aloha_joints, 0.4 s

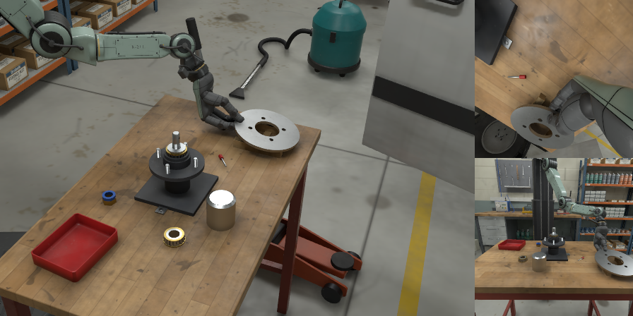R joints -14 29 57 -25 -59 -134, 789 46 56, 87 -39 -30, -28 12 -95, 1, tips 20 47 146, 27 67 150, 7 67 150, -17 68 146. Torso joints 729. Base. Camera 682 -1312 898, 7 81 -58, 100 -6 4
[-0.247, 0.505, 0.990, -0.435, -1.029, -2.344, 0.01, 0.020, 0.047, 0.146, 0.027, 0.067, 0.150, 0.007, 0.067, 0.150, -0.017, 0.068, 0.146, 0.729, 0.000, 0.000, 0.000]

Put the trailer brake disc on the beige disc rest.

[-0.185, 0.659, 0.806, -0.193, -1.201, -2.496, 0.00, 0.026, 0.090, 0.122, 0.026, 0.036, 0.135, 0.006, 0.050, 0.141, -0.016, 0.061, 0.143, 0.729, 0.000, 0.000, 0.000]
